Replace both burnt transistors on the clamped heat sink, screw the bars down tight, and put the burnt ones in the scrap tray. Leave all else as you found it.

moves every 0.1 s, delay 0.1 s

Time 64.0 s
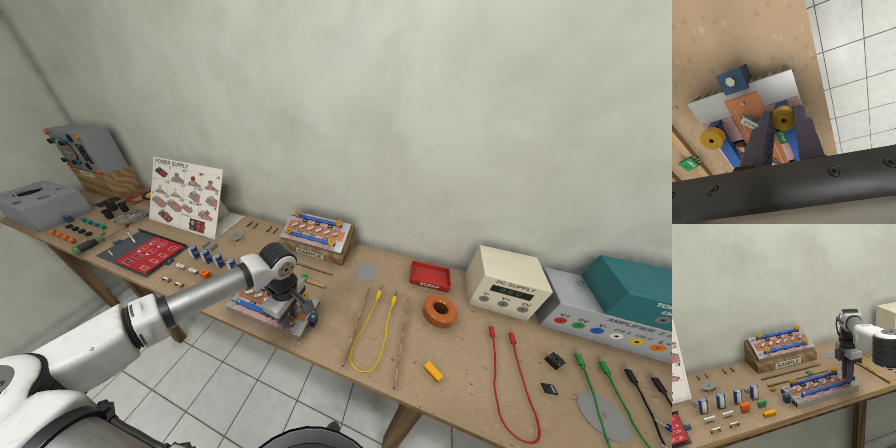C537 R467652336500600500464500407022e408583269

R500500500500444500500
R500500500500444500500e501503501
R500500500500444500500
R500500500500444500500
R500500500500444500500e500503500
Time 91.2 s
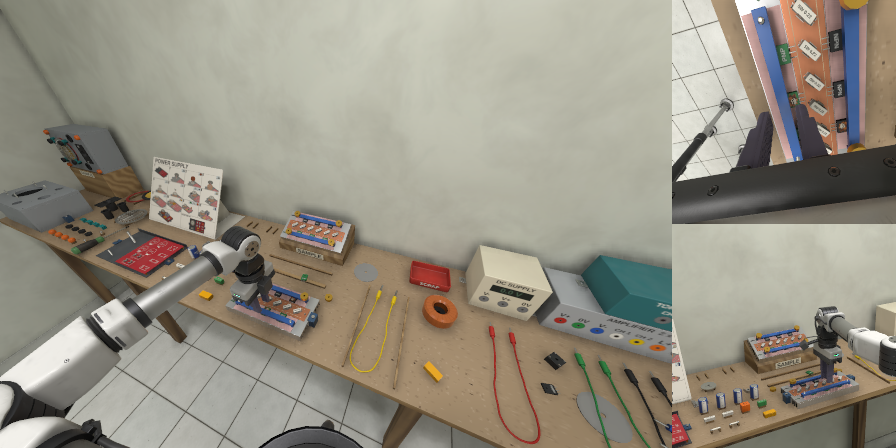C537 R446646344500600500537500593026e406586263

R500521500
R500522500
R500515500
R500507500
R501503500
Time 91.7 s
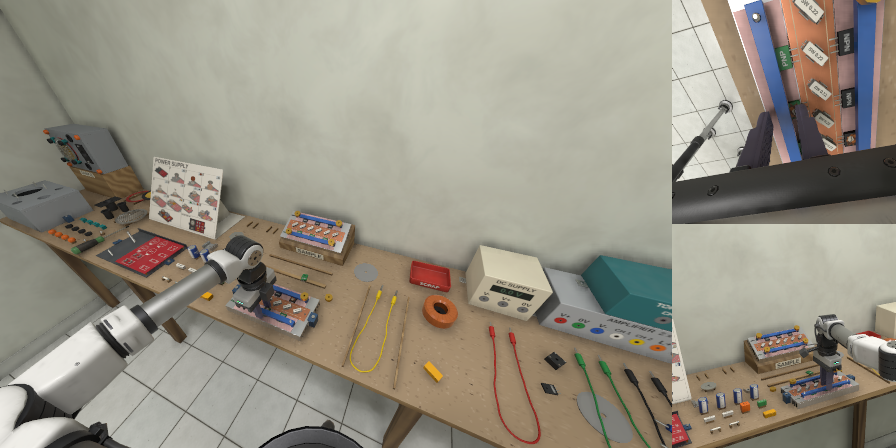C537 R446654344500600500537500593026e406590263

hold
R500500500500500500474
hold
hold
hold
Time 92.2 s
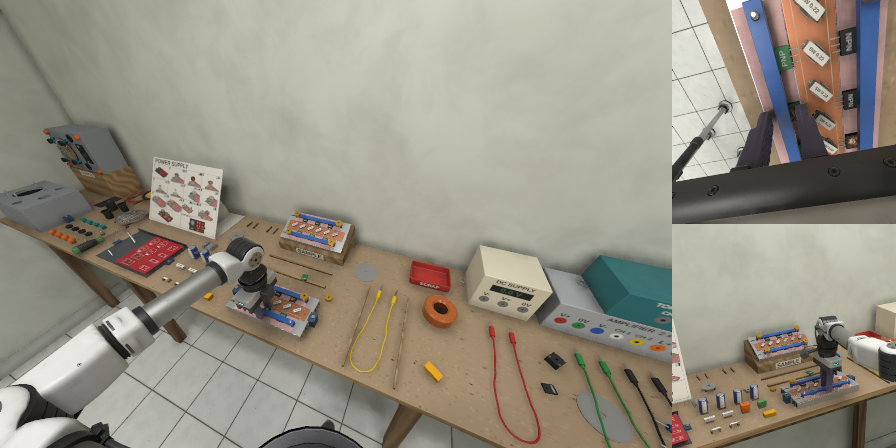C537 R446655344500600500537500593024e406590263

hold
hold
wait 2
R500493500
R501486501
R501476503
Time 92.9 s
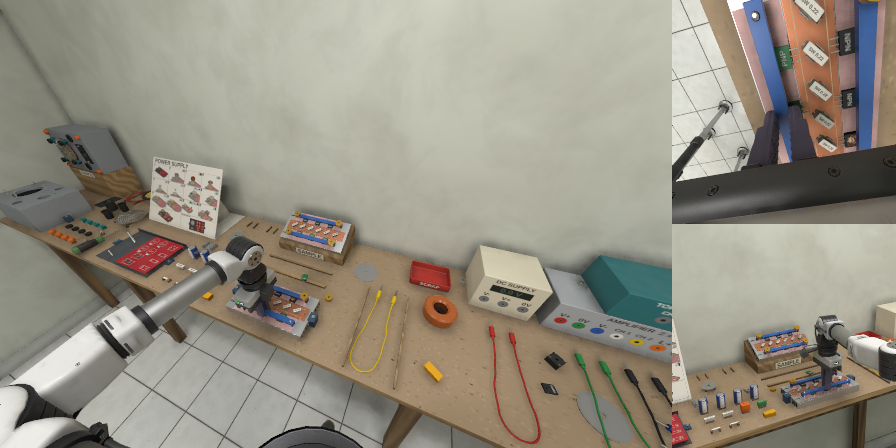C537 R446653344500600500537500593013e406590263

R503471508
R508474525
R515482542
R519492553
R519500554
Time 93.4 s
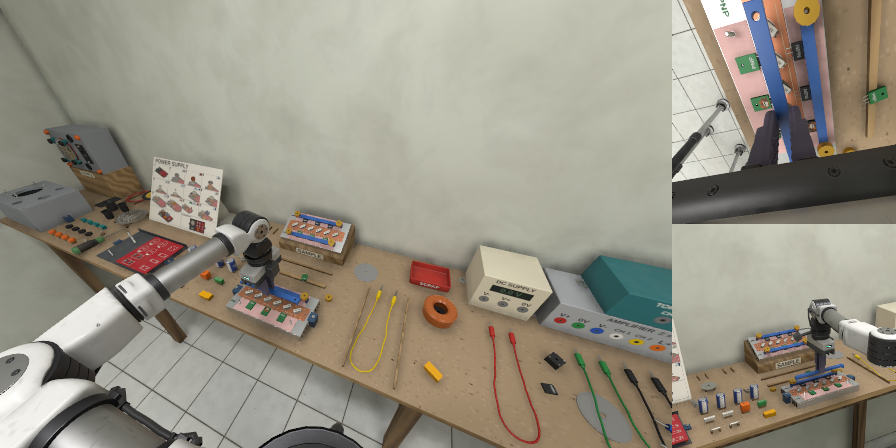C537 R450642356500600500537500593013e409583273

R517513549
R514525540
R508539524
R503545509e505526507
R499537501
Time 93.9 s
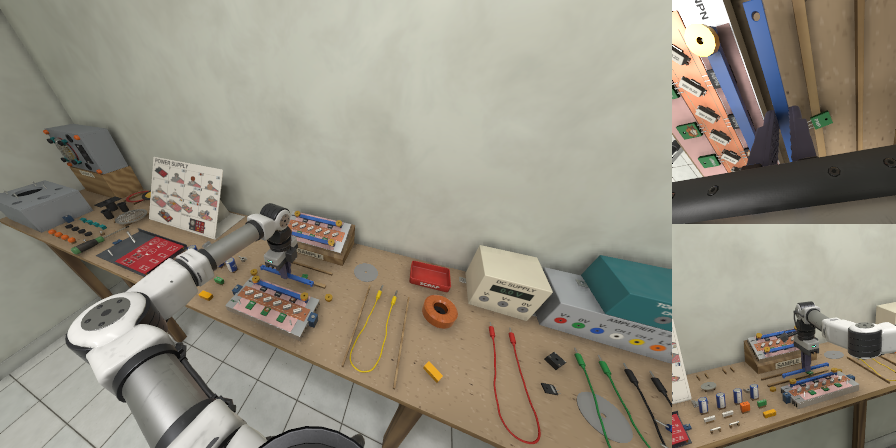C537 R457653375500600499537501593013e419587294

R499523500
R499509500
hold
R500500499
hold
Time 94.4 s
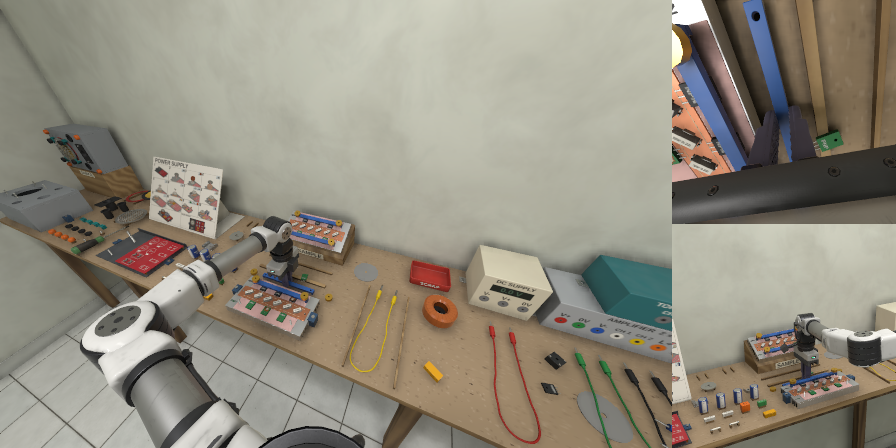C537 R457661376500600500537500593013e419593294

R500500500500500499513
hold
R500500500
hold
hold
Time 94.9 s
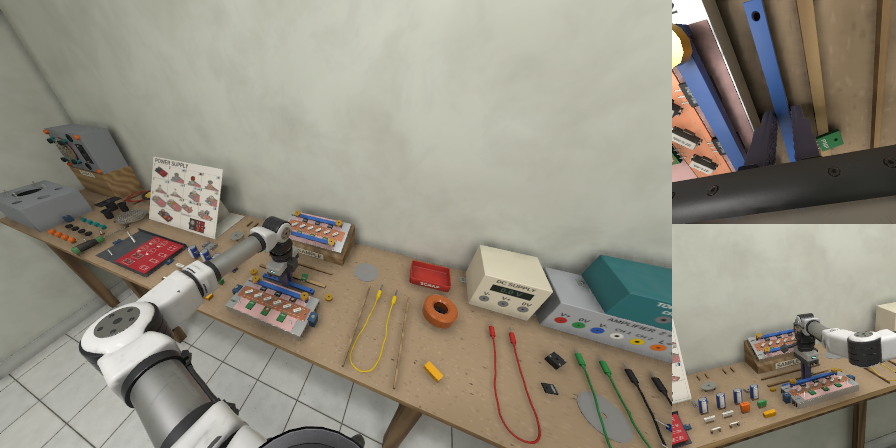C537 R457661375501600500537500593024e419593294

hold
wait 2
R500481500500500500504
R500463499500503500500
R497453493500521501500
R494459483500541501500
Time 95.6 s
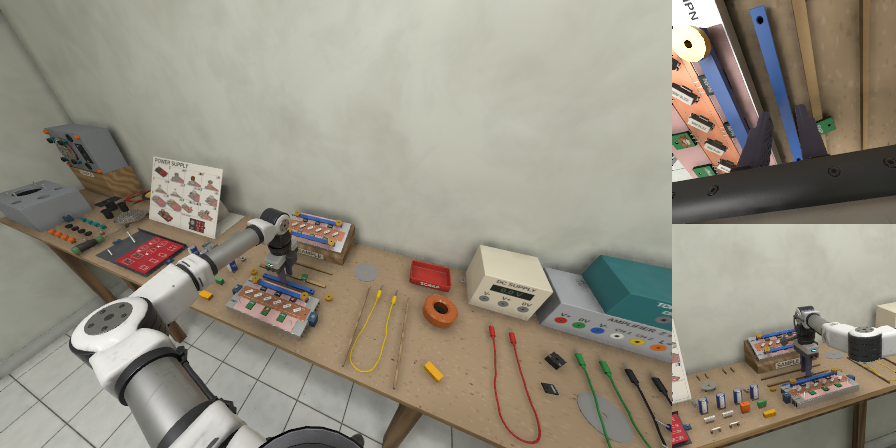C537 R457652375501600500541500591028e419590293

R489471470500554500500
R486485459499557500500
R484496452499558500500e480503457
R484502452499558500500
R485512458500556500500
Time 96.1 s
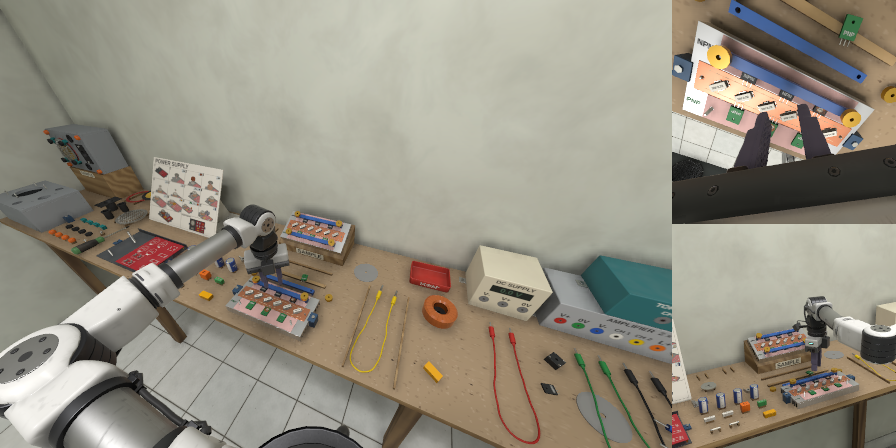C537 R451642357500600500598500520030e411585279

R488519466499550500500
R493515480499532500500
hold
R500500499500502500500
hold
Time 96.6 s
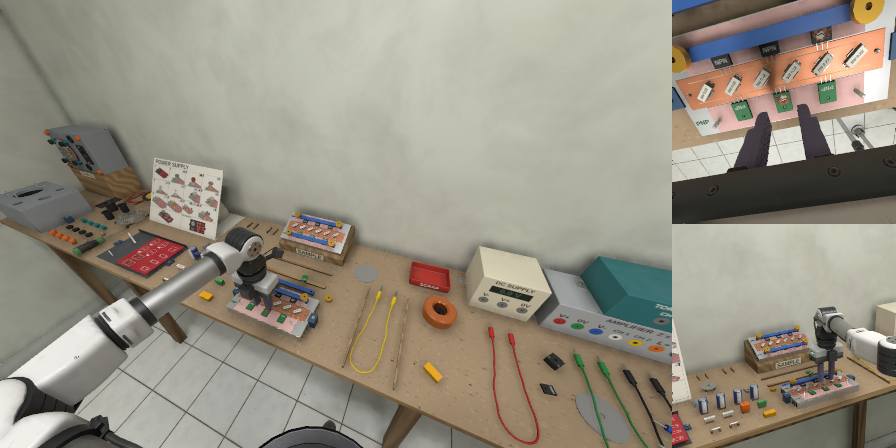C537 R447648345500600500593500463030e407588265

R500502500
R500512501
R500522501
R500523501
R500517500
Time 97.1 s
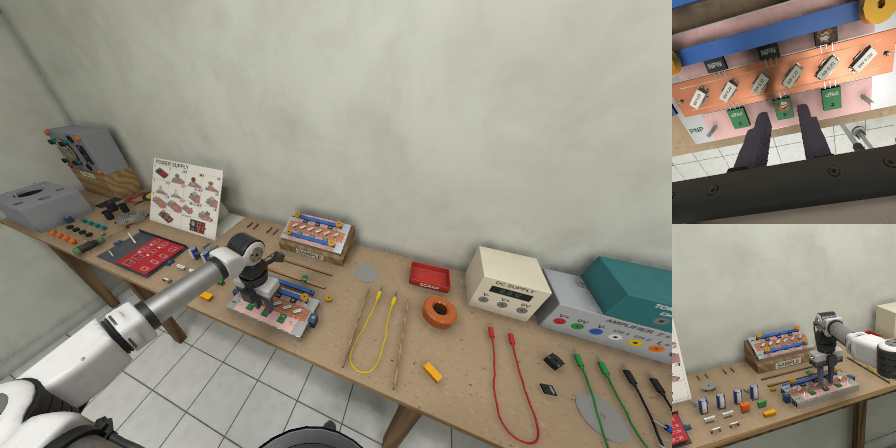C537 R447654345500600500593500463030e407590265

R500509500
hold
hold
R500499500500501500470
hold
R500500500500500500500
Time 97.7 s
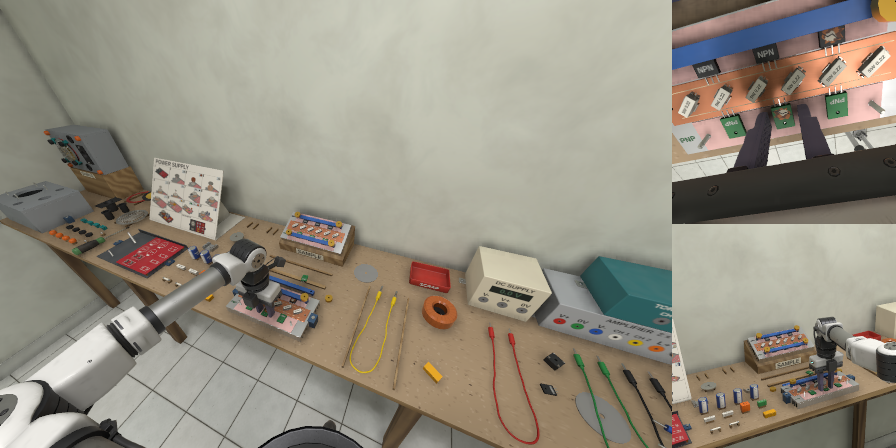C537 R447657345500600500593500463030e407592265

hold
hold
hold
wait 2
R500491500
R501481500500502500500
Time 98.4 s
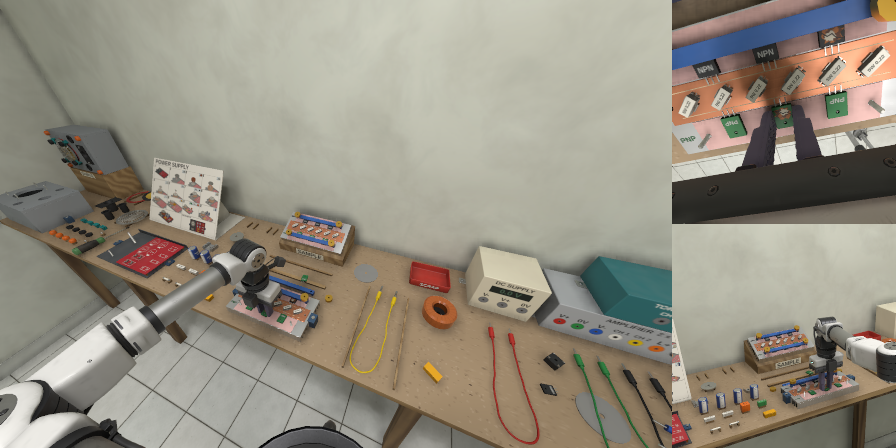C537 R447657345500600500593500463019e407592265

R505465502500509500500
R514456504500519500500
R534464510500530500500
R553481516499539500500
R564494520499543500500e519501552
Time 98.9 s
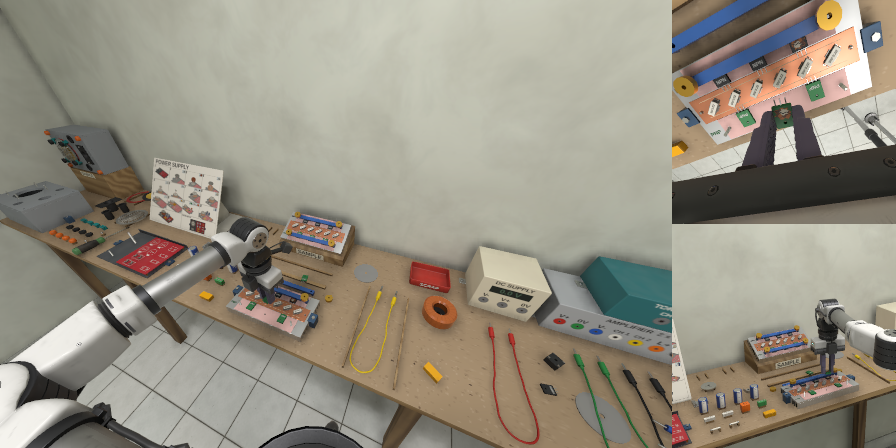C537 R453641348500600500581500442019e408584269

R565498521500543500500
R565500520500543500500
R565501520500543500500
R566501521500543499500
R565500521500543499500
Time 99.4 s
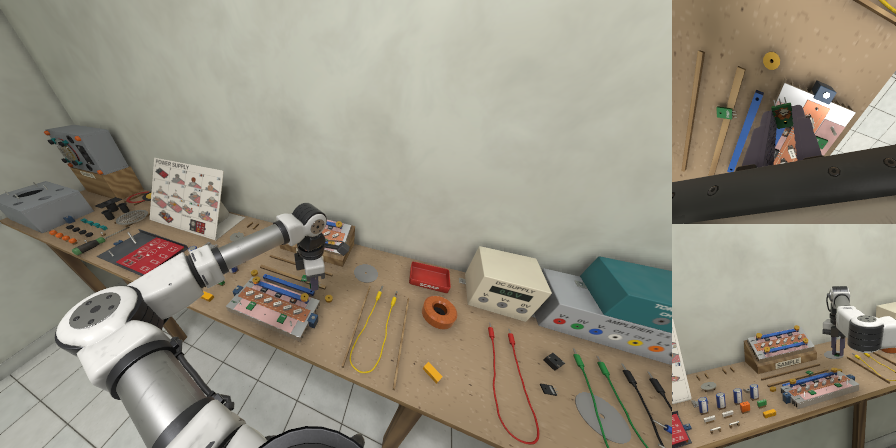C537 R486640358499600499518499402019e421583296

R565500520500543499500
R565500520501543500500
R565500520501543500500
R565499520501543500500
R565499521500543499500
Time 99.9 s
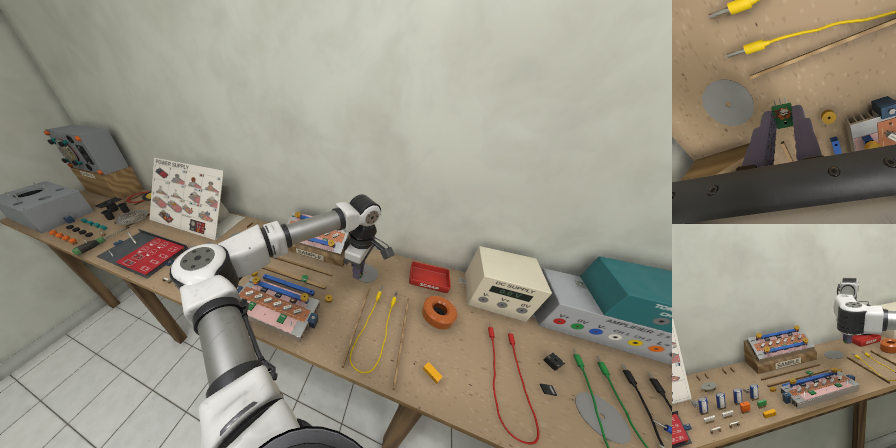C537 R519640368499600500445499416019e444583319

R565500521500543499500
R565500521501543500500
R565500520501543500500
R565501521501543500500
R562504520501542499500
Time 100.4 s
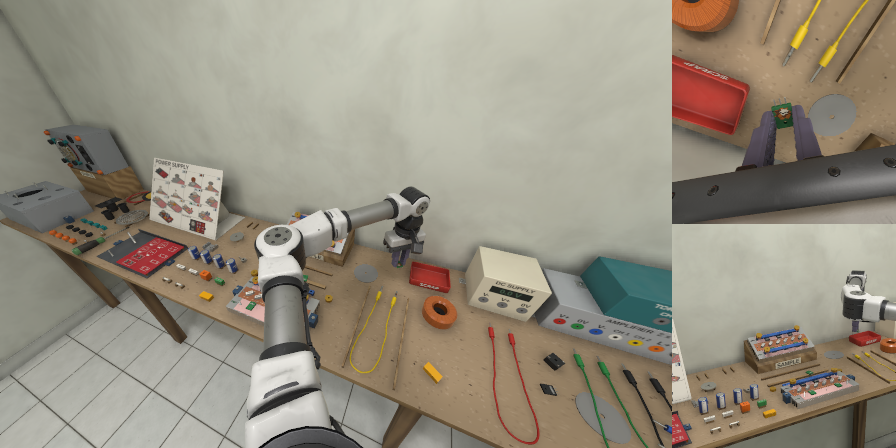C537 R552640379499600500403499478019e475583333

R552512517501538499500
R539519513501532500500
R521516508501519500500
R507507504
R499500502
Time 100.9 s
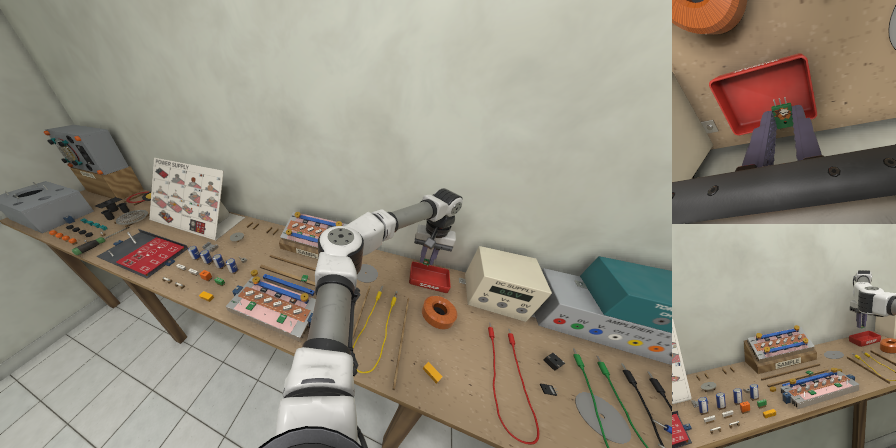C537 R576646386499600500407499536019e502586335

R499499500500500500500
hold
R499503500
R498515501
R498529501
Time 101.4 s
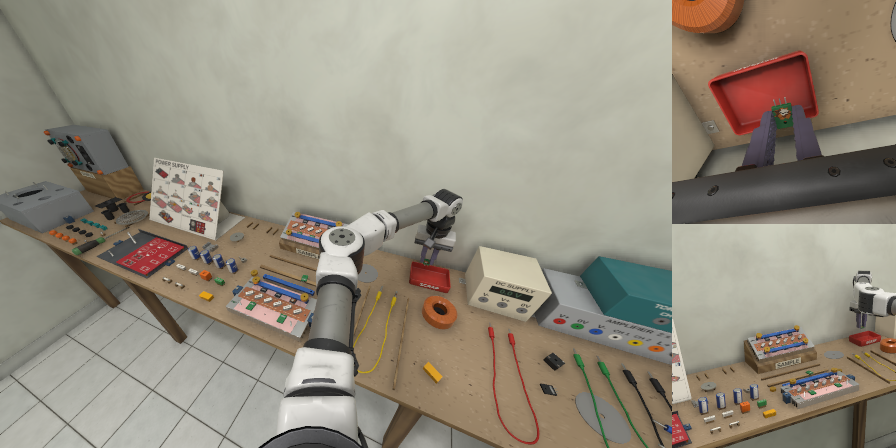C537 R576646386500600500407500537019e502586335

R499536500
R499535500
R500527500
R500517500
R500507500
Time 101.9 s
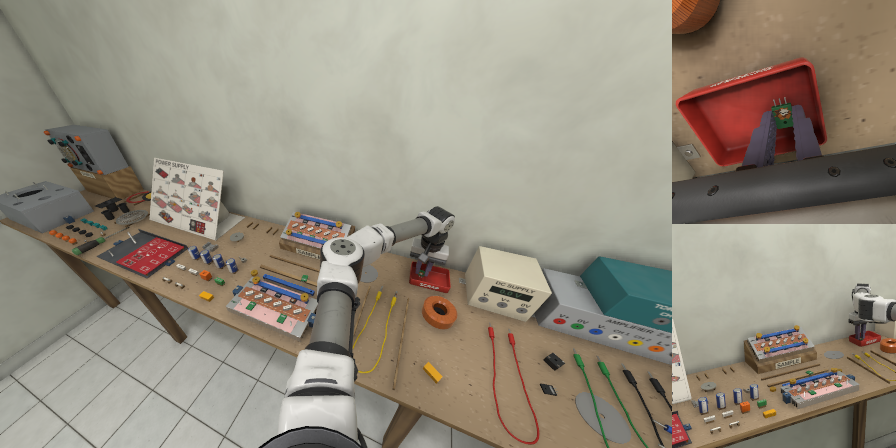C537 R575661386500600500407500537019e502594334

hold
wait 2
R500500500500500500510
R500500500500500500509
hold
hold
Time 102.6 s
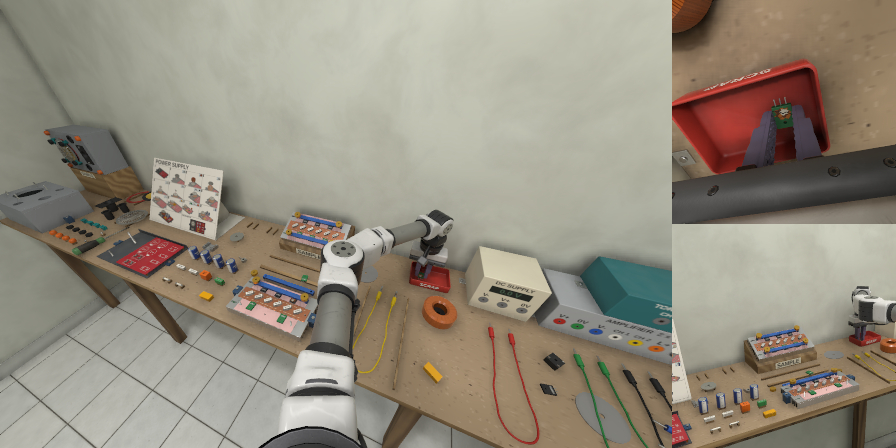C537 R575663386500600500407500537019e502595334

hold
hold
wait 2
R500480500
R499459500500498500503e495483501
R491445499500485500500
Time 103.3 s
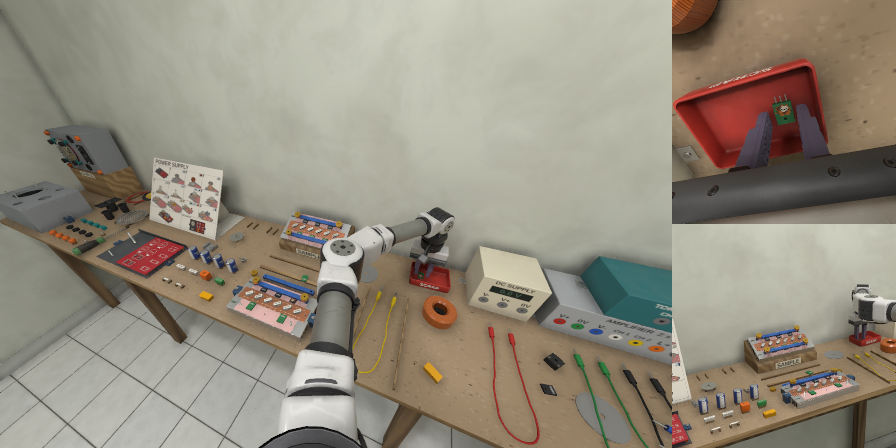C537 R575658386500600500407500537028e502593334

R479448498500470500500
R460464499500455500500
R444483498499447500500
R434496498499443499500
R432499498499442500500
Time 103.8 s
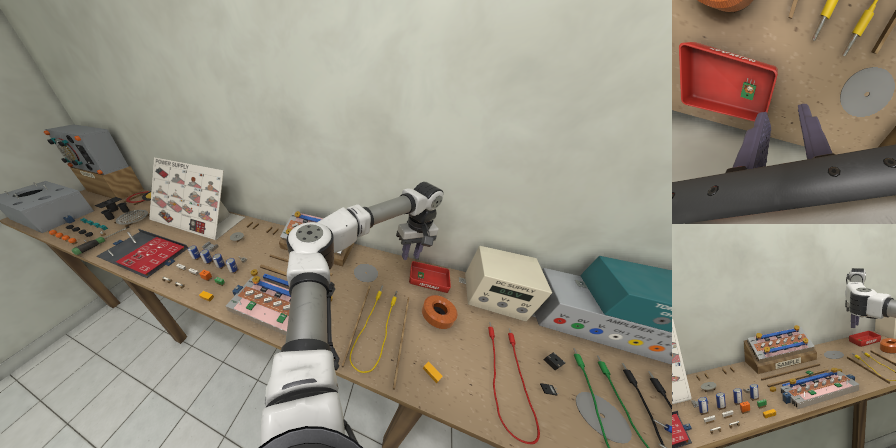C537 R557640386500600500404500471031e487583335

R432500498500442500500e441502485
R433501497499442500500
R433501497499442500500
R433501497499442500500
R433500498500442500500
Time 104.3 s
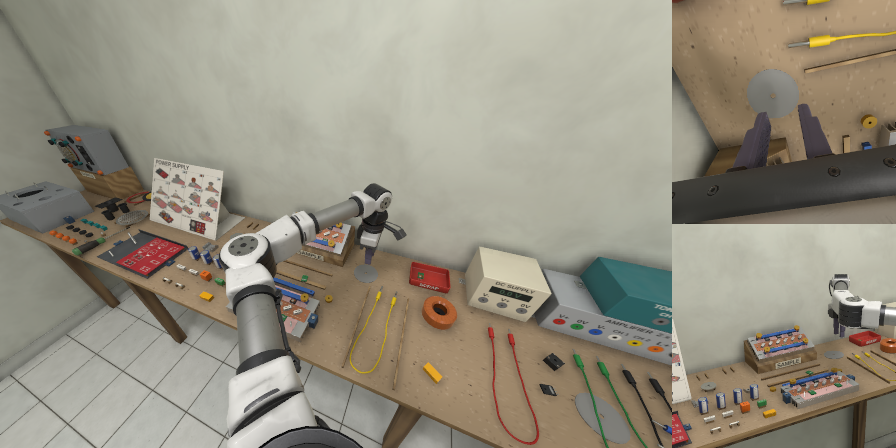C537 R523640384500600500475500403031e457584327

R433500498500442500500
R433500498500442500500
R433501498499443500500e464502471
R433503498499443500500e468503472
R437507498500444500500e472504473
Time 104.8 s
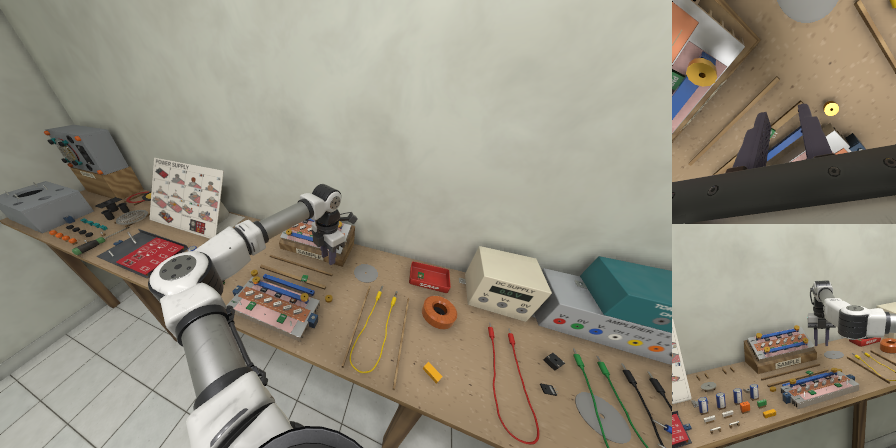C537 R489640383500600500569500427031e435583313

R452519498500452500500e480509480
R470531499500463500500
R487525500500479500500
R495511500
hold
